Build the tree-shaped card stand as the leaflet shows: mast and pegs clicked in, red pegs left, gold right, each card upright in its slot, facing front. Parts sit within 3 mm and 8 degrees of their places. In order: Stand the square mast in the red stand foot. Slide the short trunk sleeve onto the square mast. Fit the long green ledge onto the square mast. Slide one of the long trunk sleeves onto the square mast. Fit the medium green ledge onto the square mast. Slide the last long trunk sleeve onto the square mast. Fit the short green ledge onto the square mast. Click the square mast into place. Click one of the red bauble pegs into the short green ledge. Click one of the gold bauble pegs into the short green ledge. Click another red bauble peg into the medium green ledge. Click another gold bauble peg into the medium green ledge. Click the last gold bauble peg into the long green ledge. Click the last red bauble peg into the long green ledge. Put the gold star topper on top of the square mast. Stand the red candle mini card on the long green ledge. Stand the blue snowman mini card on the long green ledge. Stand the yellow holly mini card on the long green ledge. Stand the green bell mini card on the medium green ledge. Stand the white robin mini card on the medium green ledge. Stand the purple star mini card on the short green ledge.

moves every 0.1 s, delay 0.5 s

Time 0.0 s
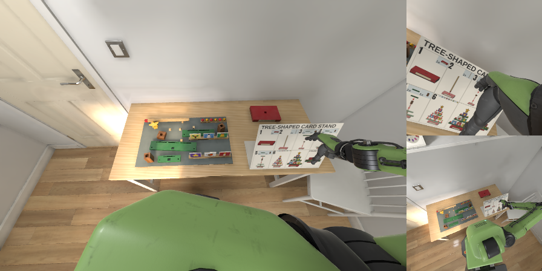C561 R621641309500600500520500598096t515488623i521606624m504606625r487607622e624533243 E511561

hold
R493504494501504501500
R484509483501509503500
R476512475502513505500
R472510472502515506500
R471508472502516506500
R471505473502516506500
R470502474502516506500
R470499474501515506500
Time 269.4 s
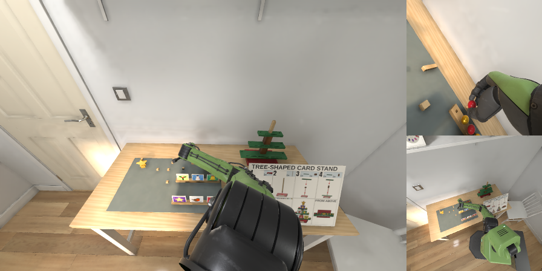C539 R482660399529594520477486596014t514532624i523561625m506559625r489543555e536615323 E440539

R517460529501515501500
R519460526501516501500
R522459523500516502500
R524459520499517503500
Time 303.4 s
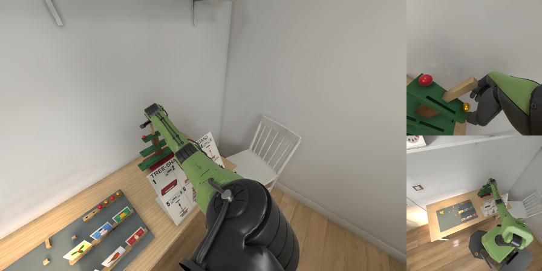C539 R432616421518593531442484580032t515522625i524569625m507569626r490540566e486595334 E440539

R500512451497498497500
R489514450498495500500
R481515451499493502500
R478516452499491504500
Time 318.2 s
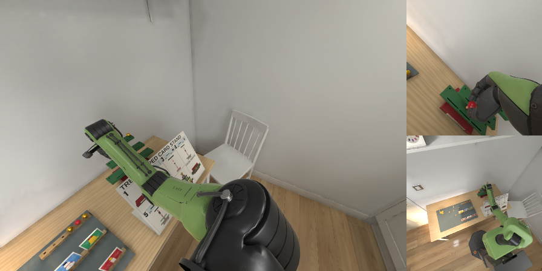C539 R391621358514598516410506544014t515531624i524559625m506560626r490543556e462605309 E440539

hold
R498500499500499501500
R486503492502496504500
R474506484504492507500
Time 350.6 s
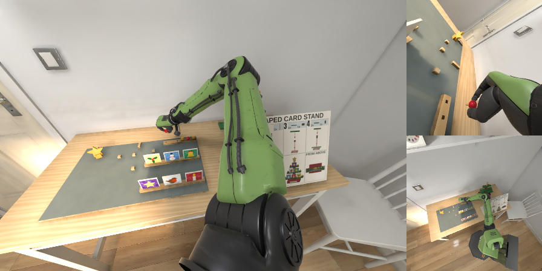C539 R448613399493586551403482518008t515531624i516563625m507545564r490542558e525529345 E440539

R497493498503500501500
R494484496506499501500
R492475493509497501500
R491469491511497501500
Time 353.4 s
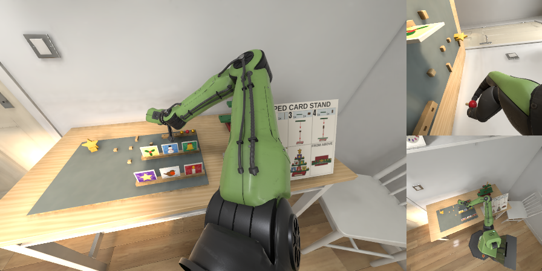C539 R443593393492561579403476508007t515531624i516563625m507545564r490542558e530525343 E440539

R500513501496498497500
R499509501497498498500
R499505500
R500502500499499500500
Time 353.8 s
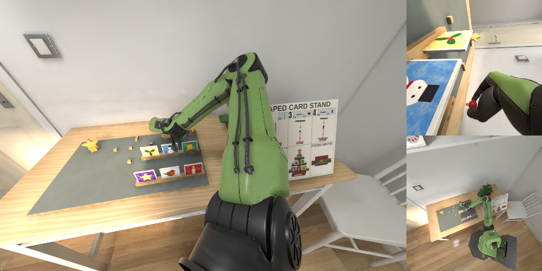C539 R447603388498561579401487507007t515531624i516563625m507545564r490542558e527527344 E440539

hold
hold
hold
R500501500500501500500
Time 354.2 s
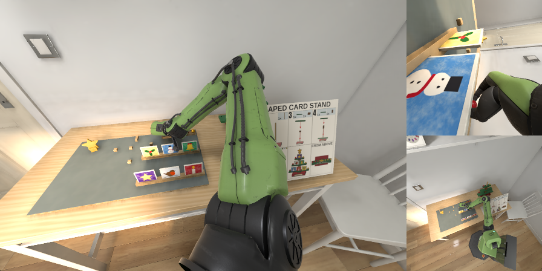C539 R447608389498565576401491505007t515531624i516563625m507545564r490542558e525527344 E440539

R500503499
R499503499500501500500
R499503500500501500500
R500502500500501500500
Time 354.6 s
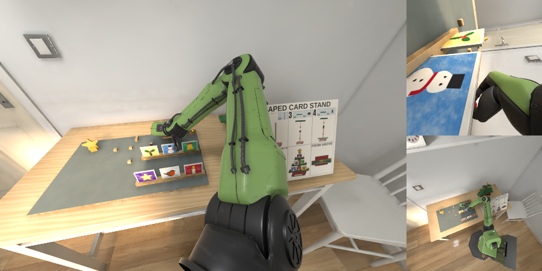C539 R447608389497566575401491504007t515531624i516563625m507545564r490542558e526527344 E440539

R500501500
Rt502507498
hold
hold
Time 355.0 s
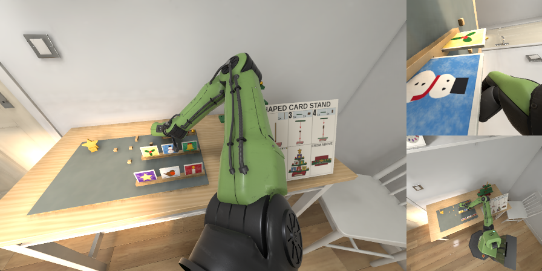C539 R447609389499566575401491506008t514531624i516563625m507545564r490542558e523526344 E440539

R499501500500501500500
R499503500
R499503499500501500500
R500501499
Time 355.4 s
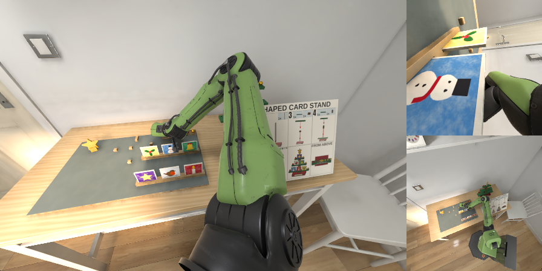C539 R447610389499566575401491507008t515531624i516563625m507545564r490542558e523526344 E440539

hold
R500500500
hold
hold
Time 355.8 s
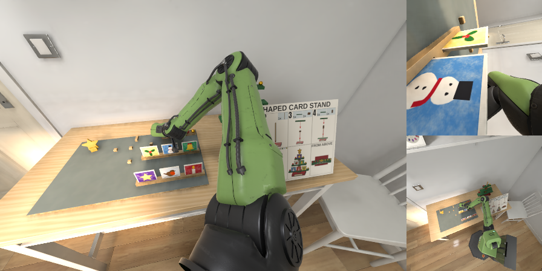C539 R447611389501566575401492508008t515531624i516563625m507545564r490542558e521526344 E440539

Rt501506498i500496499
Rt500502500i500499500
Rt500499500i500501500
Rt500498500i500502500
Rt500497500i500503500
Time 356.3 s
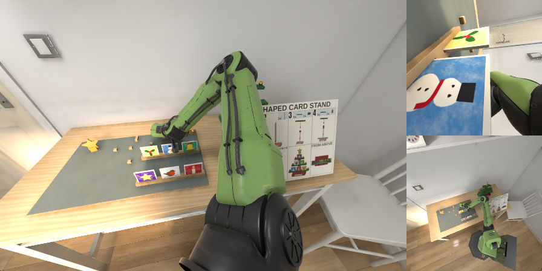C539 R447611389501566575401492508008t515531624i516563625m507545564r490542558e521526344 E440539

Rt500496500i500504500
Rt500495500i500504500m500500502r500499504
Ri500503500m500499507r500499505
Rm500499508r500498506
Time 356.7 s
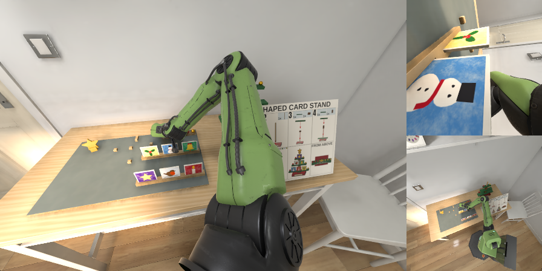C539 R447611389501566575401492508010t515530624i515564625m507545564r490542558e521526344 E440539

Ri500501500m500499507r500499504
Rr500499503
Rr500500502
hold
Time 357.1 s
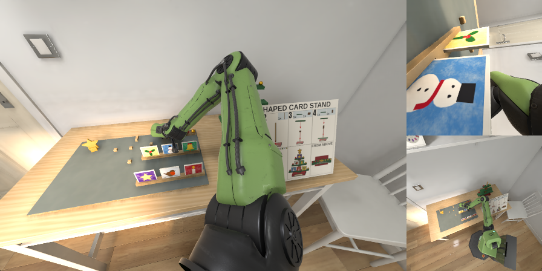C539 R447611389501566575401492508016t515525624i515568625m507544565r490542560e521526344 E440539

hold
R500499500
R500495500e501496500
R500490500e500491500
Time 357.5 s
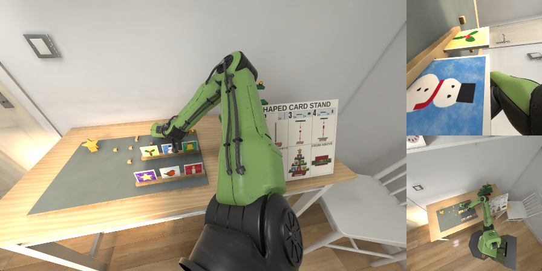C539 R447611389501566575401492508017t515524624i515570625m507543574r490540566e521526344 E440539

R500485499e500485500
R500481499e500482500
R500477500e503480500
R500473500e505479500
R500473500e505479500
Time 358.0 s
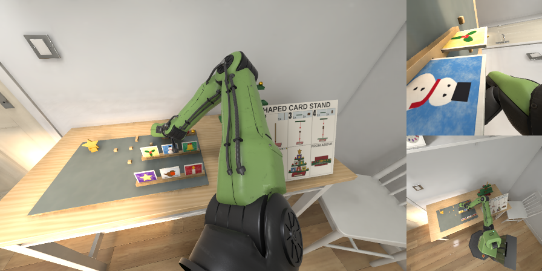C539 R447610389500566575401491508018t515524624i515570625m507543574r490540566e521526344 E440539

R500474499e503478500
R500476500e501478500
R500476500e501478500
R500477500e500478500
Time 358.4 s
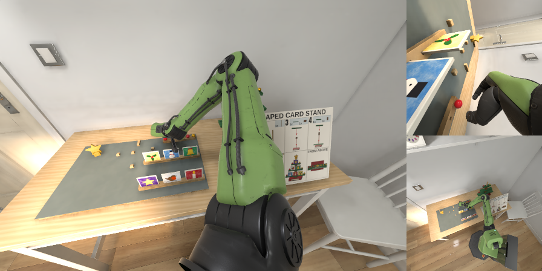C539 R447609389500566575401491508018t515524624i515570625m507543574r490540566e522526344 E440539

R500477499e500478500
R500477499e500478500
R500477500e500478500
R500477500e500478500
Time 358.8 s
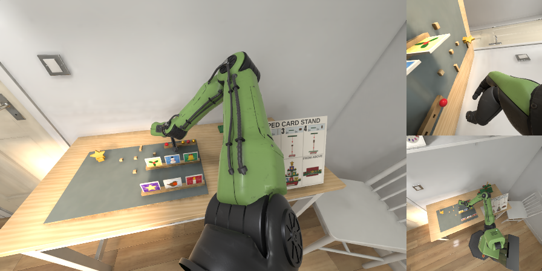C539 R447609389499566575401490507018t515524624i515570625m507543574r490540566e523526344 E440539

R500476500e501478500
R500476499e501478500
R500475499e501478500
R500477500e500478500
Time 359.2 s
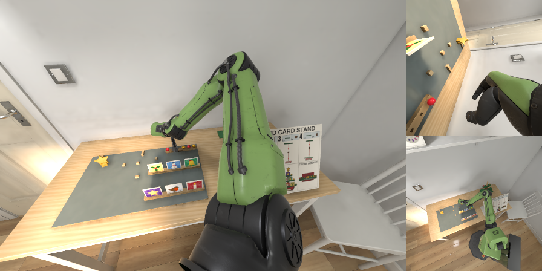C539 R447609389499566575401491508018t515524624i515570625m507543574r490540566e522526344 E440539

R500477500e500478500
R500476500e500478500
R500477500e500478500
R500477499e499478500
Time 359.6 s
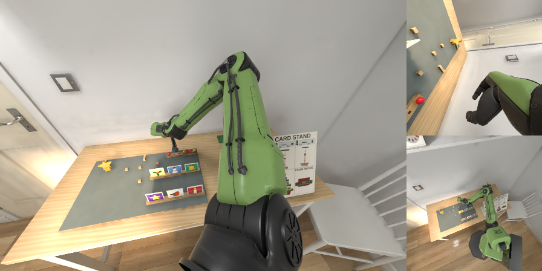C539 R447609389499566575401490507018t515524624i515570625m507543574r490540566e523526344 E440539

R500479499e498477500
R500483500e494478500
R500488500e496484500
R500493500e498492500
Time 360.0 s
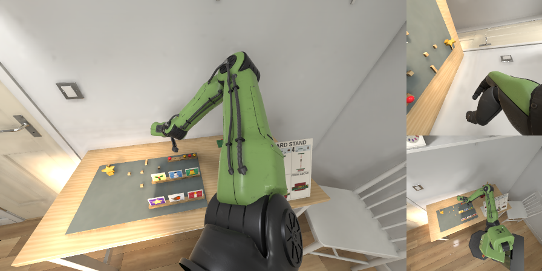C539 R447609389499566575401491508018t515524624i515570625m507543574r490540566e522526344 E440539

hold
R500500500
hold
hold
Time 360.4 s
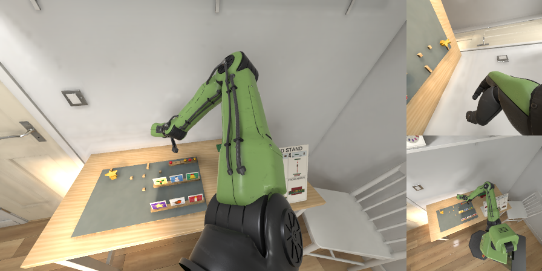C539 R447610389500566575401491508018t515524624i515570625m507543574r490540566e521526344 E440539

hold
B500500495
B500500486
B500500482
hold
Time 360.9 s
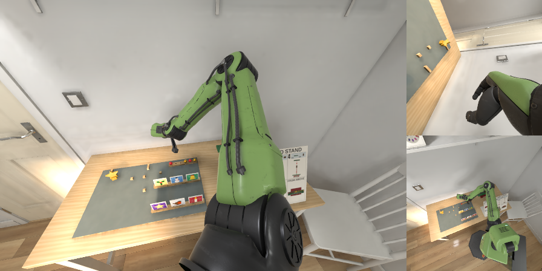C539 R447611389500566575401491508018t515524624i515570625m507543574r490540566e521526344 E440539

hold
hold
hold
hold
hold
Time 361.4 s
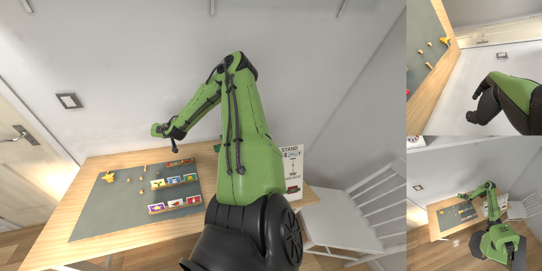C539 R447611389500566575401491508018t515524624i515570625m507543574r490540566e521526344 E440539

hold
Rt500496501i500506501m499500505
Rt500485502i501514502m499505522
Rt500473501i503526501m498527544
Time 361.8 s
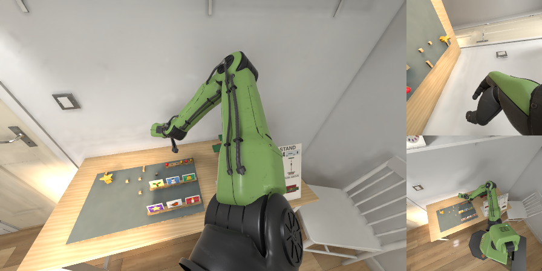C539 R447610389500566575401491508018t515524624i515570625m507543574r490540566e521526344 E440539

Rt500470498i506525499m499551545
Rt500477497i506521497m498556528
Ri505511497m502533508
Rm502518500
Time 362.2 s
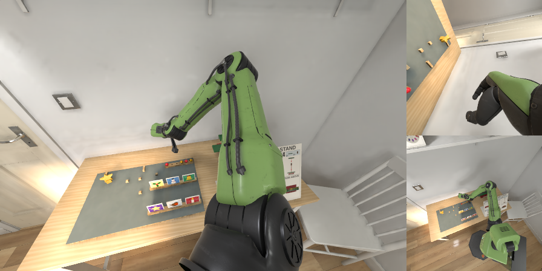C539 R447610389500566575401491508021t515522625i515573626m506543577r490540566e521526344 E440539

hold
R502499501500501501500t500504501i501493501m501496499
R513496509502505504500t500513502i501484502m500489500
R526495515503510508500t500517501i500484501m500488500
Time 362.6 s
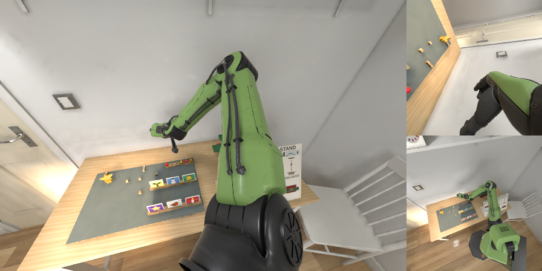C539 R447610389500566575401491508094t515490624i521603625m504595626r490540566e521526344 E440539

R533501510501512510500i500488500m500488500
R532508499499512509500t500510500i500490500m500488500
R525514488497511509500t500513500i500488500m500488500
R518517481496511508500t500514500i500488500m500488500
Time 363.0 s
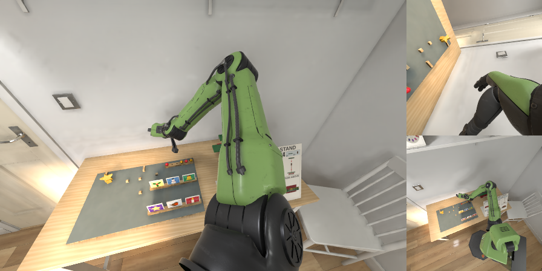C539 R448610389501566575401490509096t515490623i524601625m506601625r490540566e525528345 E440539

R513519476495510508500t500511500i500489500m500488500
R508519473494510508500t500508500i500495500m500495500
R504518472493511507500t500502500i500497500m500495500
R500516474492512506500t500503500
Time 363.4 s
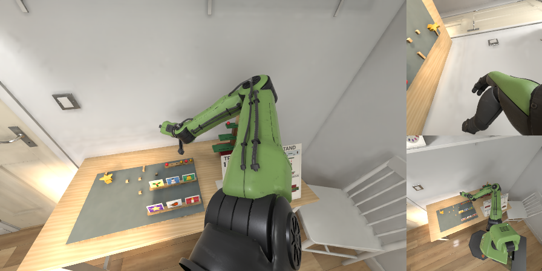C539 R460612391505566575406477526063t515507624i524584626m506585625r490540566e546549344 E440539

R494517478491512506500t500502499i500497499m500497499
R489518485490511505500t500502500i500499500m500499500
R482523499489512503500
R475527511487511502500
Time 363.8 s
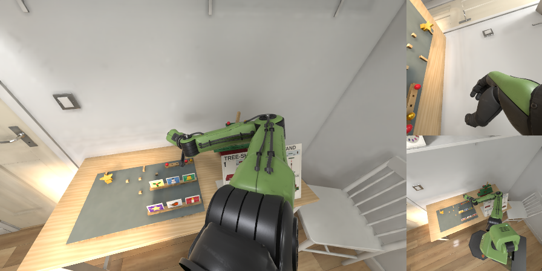C539 R466620381508573568415469543037t515520625i524572626m506574625r490540566e556580335 E440539

R466529512487508501500
R461526506487504501500
R460518494489500501500
R466510485492497502500
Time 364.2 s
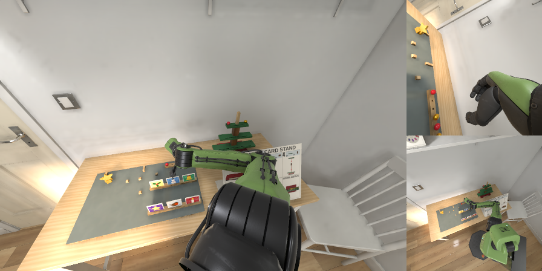C539 R463629372512583555426471561033t515523624i524570625m506571625r490540566e545610323 E440539

R480504488496498502500
hold
R500500500500500500500
R500500500
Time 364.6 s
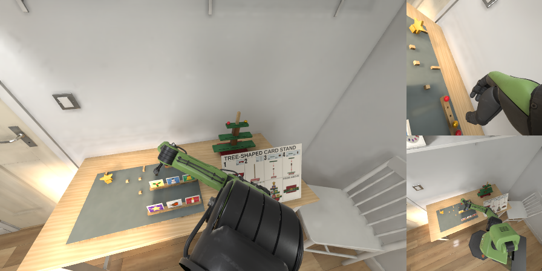C539 R448641375516592536434483573033t515523624i524571626m506571625r490540566e520624315 E440539

hold
hold
hold
R500500500500500500500
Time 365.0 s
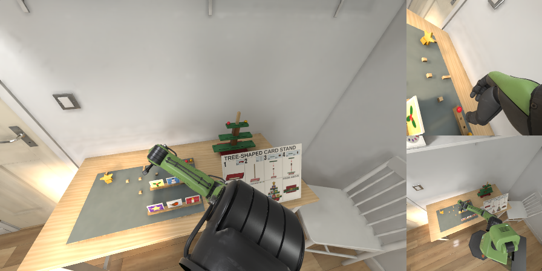C539 R441642371513594530432486572033t515523624i524571626m506571625r490540566e515626313 E440539

hold
hold
R496512512
R493525525499501499500
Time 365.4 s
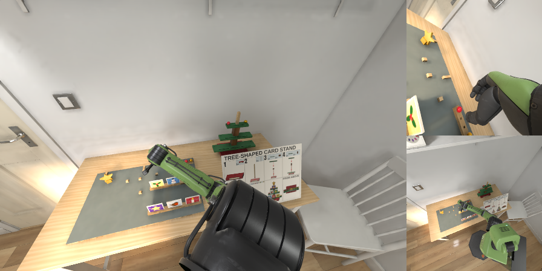C539 R441642371514594530432487572033t515523624i524571626m506571625r490540566e515626313 E440539

R494534529
R497538527499501499500
R501536520499500500500
R504531513
R504525508
R504520506
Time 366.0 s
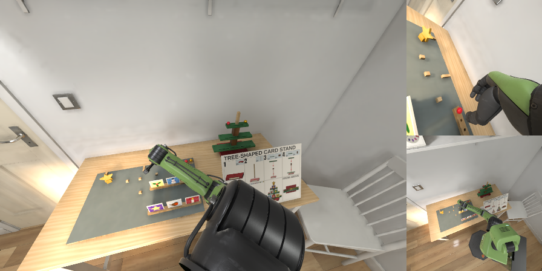C539 R439649378515594529432488573033t515523624i524571626m506571625r490540566e511626314 E440539

R503515504499500500500
R502511503
R501506502
hold
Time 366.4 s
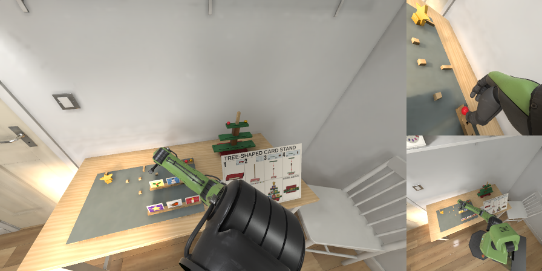C539 R439664385515595528432489573033t515523624i524571626m506571625r490540566e510626313 E440539

hold
hold
hold
hold
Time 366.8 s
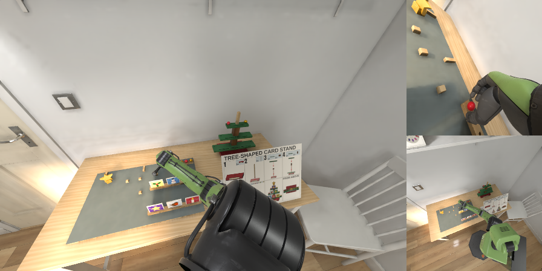C539 R440670387515595527432490573033t515523624i524571626m506571625r490540566e509626313 E440539

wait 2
Rt500505500i500494500m500495500
hold
Rt500505500i500494500m500495500
Rt500505500i500494500m500495500
Rt500505500i500494500m500495500
Ri500494500m500495500
Rt500499500i500498500m500495500
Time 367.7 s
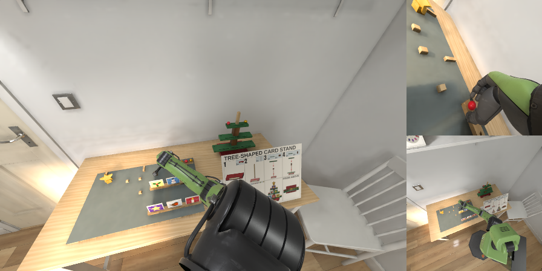C539 R440670387515595527432490573028t515525625i524568626m506569625r490540566e509626313 E440539

Rm500495500
Rt500505499i499496499m500499499
R501500500t501512497i499495498m500499498r500500498
Rt501514497i499494498m500498498r500500497
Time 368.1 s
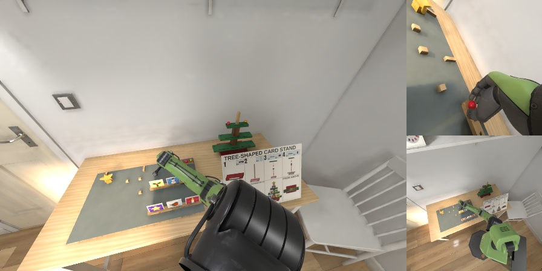C539 R440670387515595527432490573017t515530625i524561626m506562626r490540566e509626313 E440539

R500500500500500500500t501512497m500496498
Rt501510497i499493498r500500497
Rr500500497
Rt502510497m500495498
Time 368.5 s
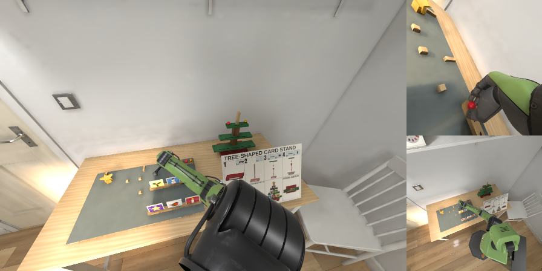C539 R440670387515595527432490573016t515529625i524560626m506560626r490540566e509626313 E440539

R500500500t502511497r500500497
hold
R500498500t502512497i498493498r500501497
R500493500e501493500
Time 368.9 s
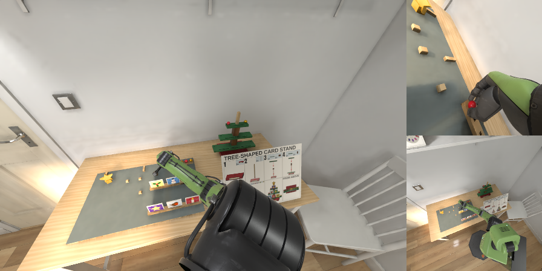C539 R440670387515595527432490573014t514531624i524560626m506560625r490540562e509626313 E440539

R500488500r500501498e500487500
R500488500i499492497r500501499e500487500
Rt502513496r500501499
R500499500r500501499
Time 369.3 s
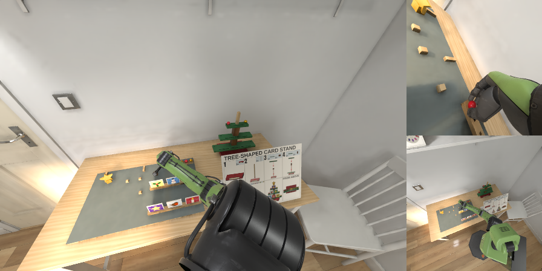C539 R440670387515595527432490573014t515531624i524560626m506560625r490540559e509626313 E440539

Rm500495498r500501499
hold
Rt502513496
Rm499494498
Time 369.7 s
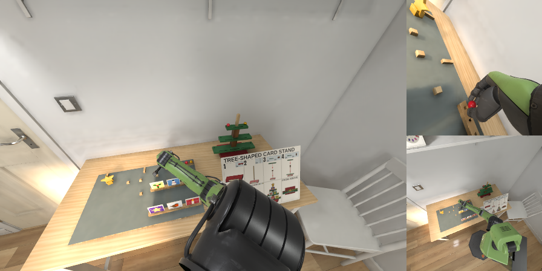C539 R440670387515595527432490573014t515531624i524559626m506560625r490542557e509626313 E440539

R500497500
R500494500
R500491500501501500500
R500489500
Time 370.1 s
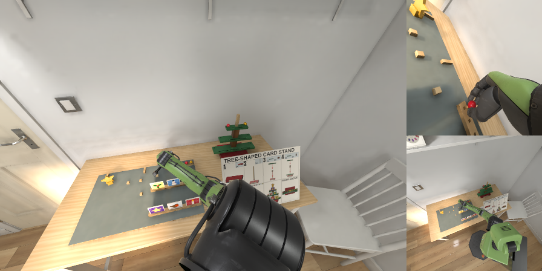C539 R440670387515595527432490573013t515532624i525559626m507560625r490543556e509626313 E440539

R500484499
R499478499501501499500
R496470499502501499500
R490464498502500500500
